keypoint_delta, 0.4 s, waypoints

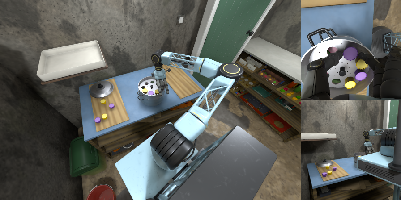R 86 764 741, 10 99 -11, 26 -13 -96, 47, tips 0 -37 176, 30 117 164, 0 33 178, -30 111 168. Camera 926, 0 80 60, 100 0 0

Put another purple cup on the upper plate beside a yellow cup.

R470456478498502502499500493t500499500i500505496m500503500r500511492
